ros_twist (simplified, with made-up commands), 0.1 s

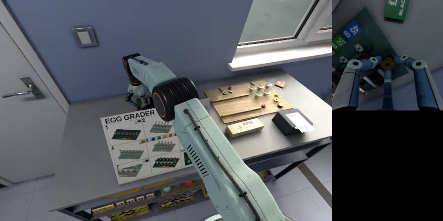R 670 171 80, 0 0 -100, 93 37 0, 31, tips 0 -23 146, 20 13 146, -20 12 145. Base. Head -15 48. Camera 45 190 704, 65 -17 -74, -26 -97 0

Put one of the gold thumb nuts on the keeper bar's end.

twist: {linear: {x: -0.001, y: 0.000, z: -0.005}, angular: {x: -0.01, y: 0.04, z: 2.09}}
gripper: {position: 0.032}
thumb: {thumb_x: 0.000, thumb_y: 0.000, thumb_z: 0.000}
index: {index_x: 0.000, index_y: 0.000, index_z: 0.000}
middle: {middle_x: 0.000, middle_y: 0.000, middle_z: 0.000}
cmd_vel: {linear: {x: 0.000, y: 0.000}, angular: {z: 0.00}}
head: {pan: 0.00, tilt: 0.00}
